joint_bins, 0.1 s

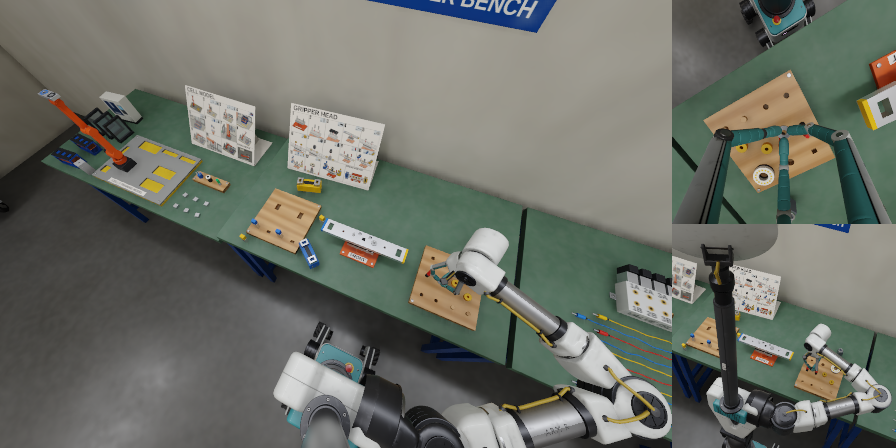R joints 100 59 -84 132 98 -96 41, 471 -216 123, 0 0 -100, 85 52 0, 10, tips 0 -11 198, 10 7 199, -10 6 199. Torso joints 287. Base. Camera 112 17 973, 43 20 -88, 41 -91 -1

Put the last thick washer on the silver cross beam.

129 117 129 125 129 127 136 10 128 128 128 128 128 128 128 128 128 128 128 128 128
